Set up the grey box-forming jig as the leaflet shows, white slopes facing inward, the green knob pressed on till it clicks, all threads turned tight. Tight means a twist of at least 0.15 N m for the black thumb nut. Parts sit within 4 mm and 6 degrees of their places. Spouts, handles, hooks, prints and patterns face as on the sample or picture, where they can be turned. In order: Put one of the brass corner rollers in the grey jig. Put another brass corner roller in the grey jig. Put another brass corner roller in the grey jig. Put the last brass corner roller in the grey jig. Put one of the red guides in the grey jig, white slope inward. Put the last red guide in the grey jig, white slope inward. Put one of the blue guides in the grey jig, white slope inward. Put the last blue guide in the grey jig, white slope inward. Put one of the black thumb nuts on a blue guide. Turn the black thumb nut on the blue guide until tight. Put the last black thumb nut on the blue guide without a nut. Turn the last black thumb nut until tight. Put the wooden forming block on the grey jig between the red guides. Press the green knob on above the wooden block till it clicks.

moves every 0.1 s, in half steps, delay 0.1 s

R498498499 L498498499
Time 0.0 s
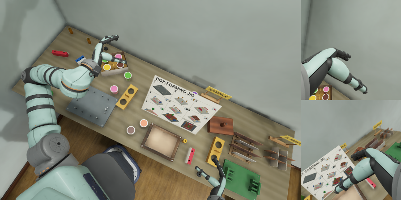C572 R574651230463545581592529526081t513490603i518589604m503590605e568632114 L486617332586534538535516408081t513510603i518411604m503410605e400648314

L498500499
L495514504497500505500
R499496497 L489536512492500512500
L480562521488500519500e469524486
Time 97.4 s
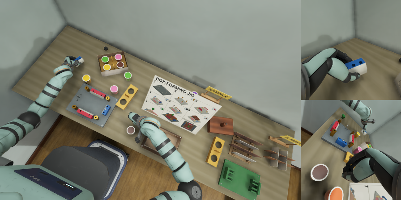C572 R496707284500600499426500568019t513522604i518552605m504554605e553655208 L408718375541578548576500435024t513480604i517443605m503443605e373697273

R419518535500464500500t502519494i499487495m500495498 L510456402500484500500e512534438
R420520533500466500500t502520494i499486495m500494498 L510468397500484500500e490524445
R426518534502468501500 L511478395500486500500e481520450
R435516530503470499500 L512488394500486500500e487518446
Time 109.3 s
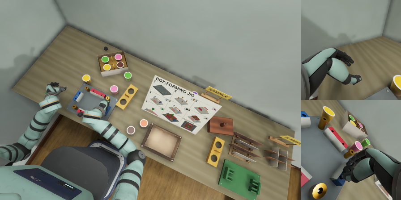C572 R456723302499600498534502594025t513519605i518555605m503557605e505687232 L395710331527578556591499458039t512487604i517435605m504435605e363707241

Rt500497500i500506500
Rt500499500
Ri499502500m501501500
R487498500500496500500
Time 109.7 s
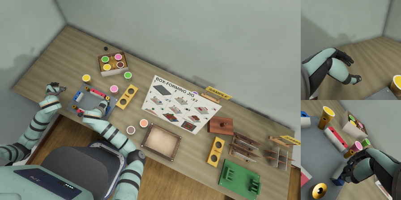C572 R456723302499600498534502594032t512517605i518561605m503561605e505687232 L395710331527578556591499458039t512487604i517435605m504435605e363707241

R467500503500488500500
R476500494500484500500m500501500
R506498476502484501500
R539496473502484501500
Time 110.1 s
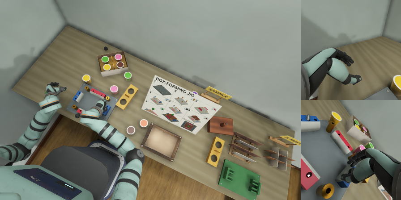C572 R453723301499600498524502597033t512517605i517561605m504562605e506686232 L394711331527578556591499458039t512487604i517435605m504435605e363707241

R560498484500482500500
R553498503500482500500m500496500e555476495
R526498520500484500500m500498500e529474513
R485498524500484500500
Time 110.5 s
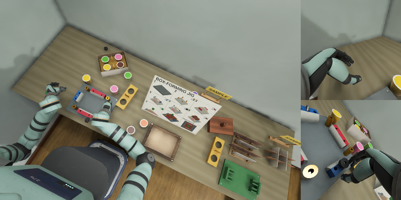C572 R462723302499600498511502599033t512517605i517562605m504562605e517682230 L395710331527578557591499458039t512487604i517435605m504435605e363707241

R451496520500484500500
R443494502500484500500
R452496480500484500500t503504500
R485496472500482500500t502504499
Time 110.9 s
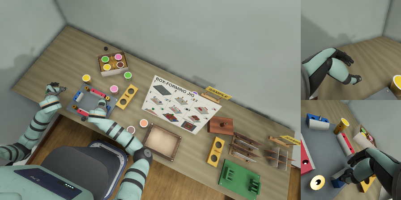C572 R452723302500600498499502600033t512516605i517561605m504561605e512682234 L394710331527578556591499458039t512487604i517435605m504435605e363707241

R525496473502482501500t501502500
R549498487501484503500
R561500509499484502500t500499500
R544498520500484500500
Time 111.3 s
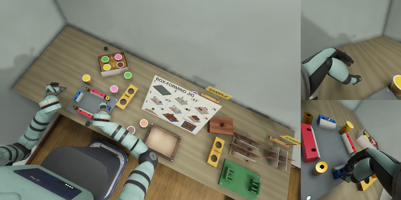C572 R460723301500600498485502599033t513518605i518564606m504562605e521679230 L394710331527578556591499458039t512487604i517435605m504435605e363707241

R509496525500484500500e508474520
R473496518500484500500
R446498499501484498500
R446498479500484500500
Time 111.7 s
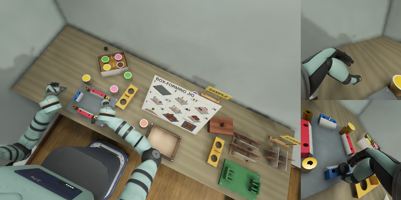C572 R456723304501600498473502596035t510514605i517561605m504561605e520676234 L395710331527578556591499458039t512487604i517435605m504435605e363707241

R466496466500484500500t503504500
R500496470500482500500t501503500
R537498485502482501500
R553498507502484501500
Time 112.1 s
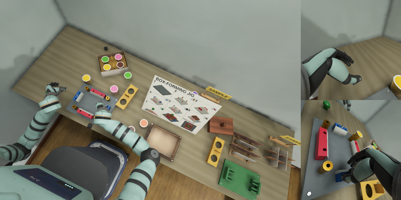C572 R455723299501600499460501592033t513517605i517561605m504563606e523676233 L394710331527578556591499458039t512487604i517435605m504435605e363707241

R553498528500484500500
R530498534500484500500
R493496526500484500500
R464496504500484500500
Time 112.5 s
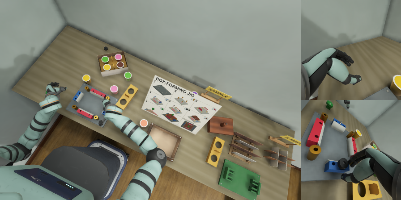C572 R461723305501600499449501586031t513518605i517561605m504561605e525671235 L395710331527578556591499458039t512487604i517435605m504435605e363707241

R447496477500484500500
R458496460500484500500
R480496456499484502500
R513496475500484500500
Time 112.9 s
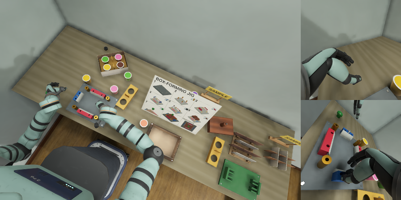C572 R453723299501600499439501579032t512517605i517561605m504561605e524672235 L394710331527578556591499458039t512487604i517435605m504435605e363707241

R541498503502482501500
R546498528499482502500
R538498544500484500500
R512498538500484500500
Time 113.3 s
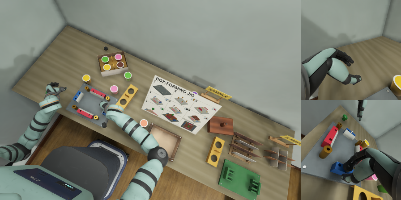C572 R461723303501600499429501570033t513517605i518563606m504562605e527667236 L394710331527578556591499458039t512487604i517435605m504435605e363707241

R478496516500484500500
R463496485500484500500
R459496458502484501500
R475496449502484501500
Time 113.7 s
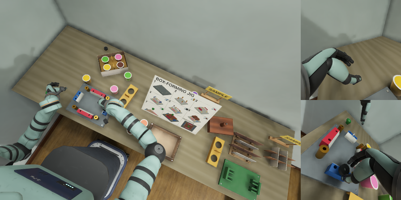C572 R455723302500600499420501561035t510514605i517561605m504561605e525667238 L395710331527578556591499458039t512487604i517435605m504435605e363707241

R500496457500484500500
R524498488500482500500
R538498522500482500500
R532498543500484500500
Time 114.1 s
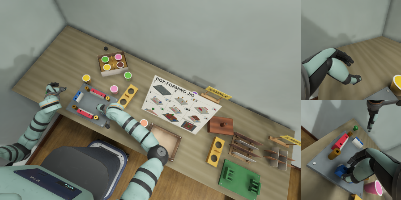C572 R458723299500600500413501549033t513517605i517561605m504564606e527666237 L395710331527578557591499458039t512487604i517435605m504435605e363707241

R518498552500484500500
R496498534500484500500
R470496500500484500500
R466496469500484500500
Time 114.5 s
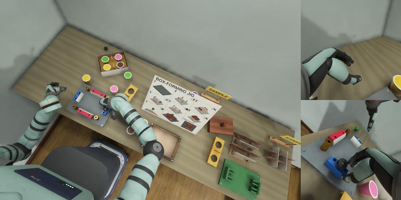C572 R457723306500600499408501538032t513517605i517561605m504561605e521665242 L395711331527578556591499458039t512487604i517435605m504435605e363707241

R475496444502484501500
R495496445502484501500
R517496464500484500500t503504500
R528498499498482499500
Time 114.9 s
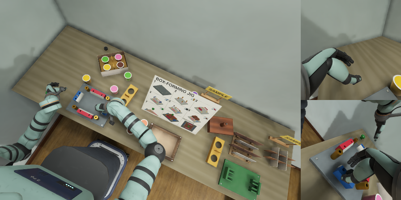C572 R456723296500600500404500526032t512517605i517561605m504561605e525666239 L395710331527578557591499458039t512487604i517435605m504435605e363707241

R528498537500482500500
R514498555500488500500
R497498553
R488498519
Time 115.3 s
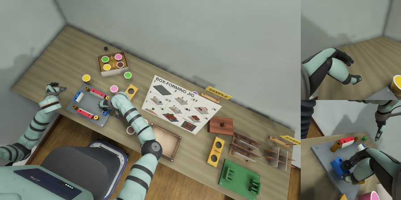C572 R459723306500600499401500517032t513517605i518562605m504561605e518665244 L394711331527578556591499458039t512487604i517435605m504435605e363707241

R488500471
R493500461
R499498477
hold
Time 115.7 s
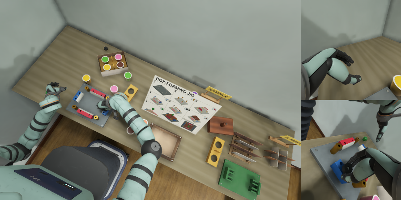C572 R457724301501600500402501518031t513518605i517561605m504561605e521666242 L395710330527578557591499458039t512487604i517435605m504435605e363707241

hold
hold
hold
hold
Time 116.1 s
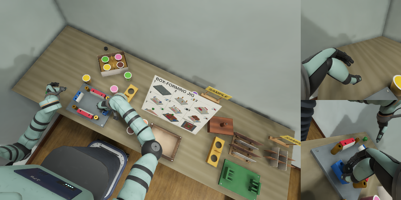C572 R457724302501600500402501518031t513518605i517561605m504561605e521666242 L395710331527578556591499458039t512487604i517435605m504435605e363707241

R501496494
R496494473e515494492
R495494457e526496484
R509494482e516498490
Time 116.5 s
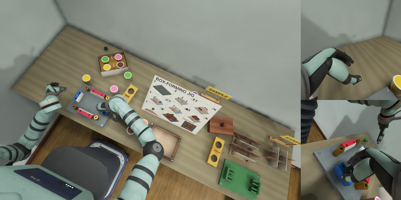C572 R456723297501600500402501518031t513518605i517561605m504561605e524665240 L395710331527578556591499458039t512487604i517435605m504435605e363706241

R522498518e495498504
R518498548
R505498559
R490498537
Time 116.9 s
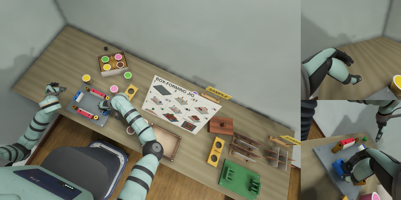C572 R459723305500600499402500517032t513518605i518563606m504562605e519664243 L394710331527578556591499458039t512487604i517435605m504435605e363706241

R475498505
R475496467
R483494442
R501496442t501501500
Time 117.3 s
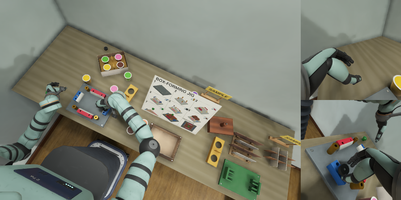C572 R455723301501600500402501518035t511514605i517561605m504561605e521665242 L395710331527578556591499458039t512487604i517435605m504435605e363706241

R516496461
R526498502
R526500536
R513498554
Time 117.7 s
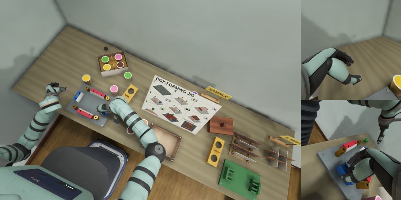C572 R459723300500600500402500517034t513517605i517562605m504565606e523665241 L395710330527578557591499458039t512487604i517435605m504435605e363706241

R497498553500500500500
R483498525
R472496488
R478494455
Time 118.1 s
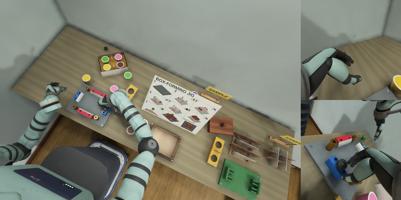C572 R456723306500600499402500517032t513517605i517561605m504561605e517665244 L395711331527578556591499458039t512487604i517435605m504435605e363706241

R489496438e539500477
R506498449
R522498475
R526498516
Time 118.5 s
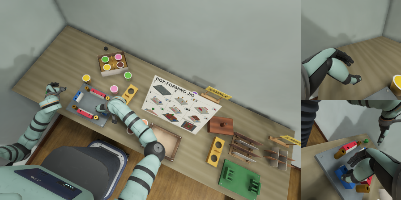C572 R457723296500600500402500518032t512517605i517561605m504561605e525665240 L395710330527578557591499458039t512487604i517435605m504435605e363707241

R523498548
R508498554
R493498544
R487498503
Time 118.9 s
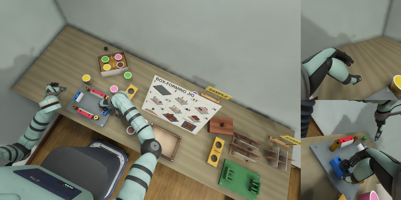C572 R459724307500600499401500517032t512517605i518562605m504561605e518664244 L394711331527578556591499458039t512487604i517435605m504435605e363707241

R490498463
R496498464
hold
hold
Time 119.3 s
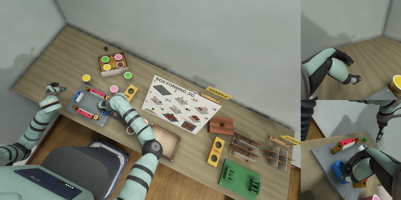C572 R457724301500600500402500518032t513517605i517561605m504561605e521665242 L395710330527578557591499458039t512487604i517435605m504435605e363707241

R498498499
Rt500504500i500497500m500497500
Rt500506500i500495500m500495500
Rt500506500i500495500m500495500
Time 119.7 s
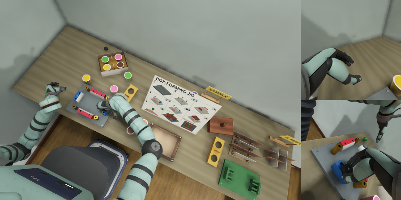C572 R457724302500600500402500517027t513520605i517559605m504559605e521665242 L395710331527578556591499458039t512487604i517435605m504435605e363707241

Rt500501500i500495500m500495500
Rm500495500
Ri500499500m500497500
Rt501513497i500494498m500498499
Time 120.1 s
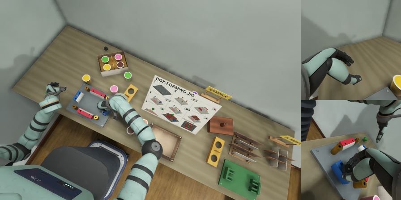C572 R457724302500600500402500517024t512519605i517556606m504554606e521665242 L395710331527578556591499458039t512487604i517435605m504435605e363707241

Rt502523493i500487496m500496498
R501498498500504500500t503527491i500485495m500494497
R501496498500528500500t503525491
R501496498500556500500i499485495m500493497
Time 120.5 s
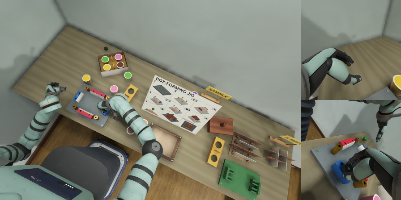C572 R457724302500600500404500526020t511523604i519555605m504555605e522665241 L395710331527578556591499458039t512487604i517435605m504435605e363707241

R499496497500568500500t504520494i498488496m500494498
R501498498500568500500t504521493i498487495m500492497
R500498500500568500500t505520494i498488496m500492497
R500498500500570500500t506521493i498487496
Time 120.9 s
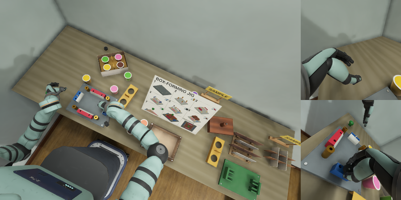C572 R457724301500600499429501570020t510523604i519554605m503556605e527664238 L394710331527578557591499458039t512487604i517435605m504435605e363707241

R503498499500570500500t507524491i498486495m501491496
R503496499501570498500t508526490i498485495m501490496
R504496500501570498500t508527489i498484494m501488495
R504498500502568501500t509527490
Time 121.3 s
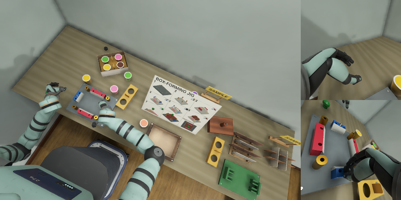C572 R456724301500600499473501596019t509524604i518553605m504557605e523673235 L394710331527578556591499458039t512487604i517435605m504435605e363707241

R506498501502552501500
R507496499501534498500t512527489
R507498499499526497500
R509498500498526499500t514527489
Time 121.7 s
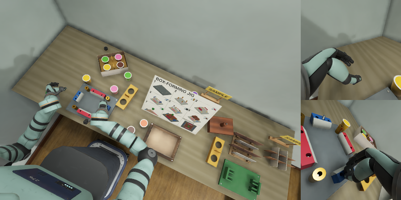C572 R456724302500600500502500600019t506523604i518553605m504557605e517679234 L394711331527578556591499458039t512487604i517435605m504435605e363707241

R508496497500526500500
R502498496500524500500t514528489m500491497
R499498497501524498500
R499498497501524498500
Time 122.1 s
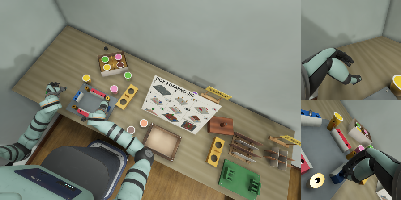C572 R457724302500600500520500598018t508523604i517554605m504554605e512682233 L395710331527578556591499458039t512487604i517435605m504435605e363707241

R499498497500524500500
R502498496498524499500
R500498496498526499500t517528489m499491496
R500498496500524500500
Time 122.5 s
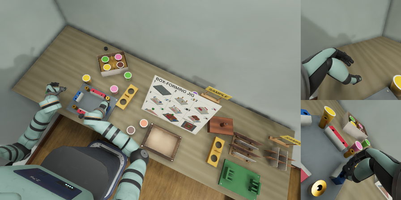C572 R457724302500600500536500593018t506524604i518554605m504554605e507685233 L395711331527578556591499458039t512487604i517435605m504435605e363707241

R500498496500514500500
R499498497500506500500t518528488i499482493
R499498497
hold
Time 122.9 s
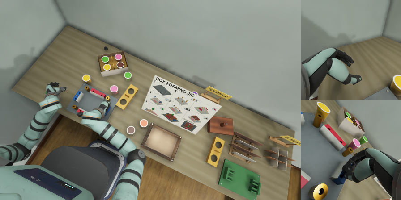C572 R457724302500600500542500591017t507525604i519555605m502553604e505686232 L395710331527578556591499458039t512487604i517435605m504435605e363707241

Rt513521493i498486495m501495498
Rt505507499i499495499m500498500
R498498499500500500500t500499500i500501500m500501500
R499498497500498500500t500499500i500501500m500501500
R499498497t501498500i500502500m500502500
R499498497500498500500t502498500i500502500m500502500
